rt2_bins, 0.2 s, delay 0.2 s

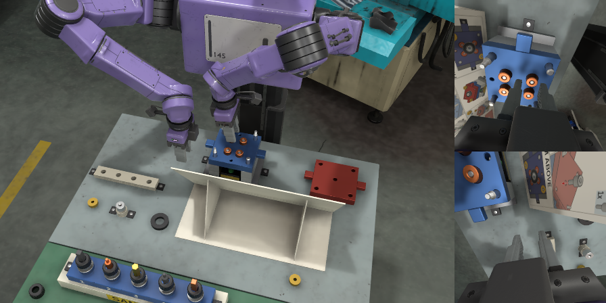R 304 -125 953, 0 0 -100, 100 -1 0, 30. L 193 -8 948, 0 16 -99, -100 2 0, 30. Base. Camera 1103 201 1975, -62 -15 -77, -24 97 0

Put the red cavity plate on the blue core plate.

0 128 128 128 128 128 128 174 149 160 127 125 128 128 174 128 128 128
